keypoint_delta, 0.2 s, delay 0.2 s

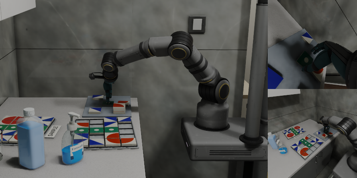R -111 539 1735, 0 100 0, -3 0 100, 59, tips 13 3 105, 18 75 105, 3 75 105. Base. Camera 1490, 0 27 96, 100 -1 0

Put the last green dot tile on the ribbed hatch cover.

R500510499499501495502501504t500500500i500500500m500500500 B500500500
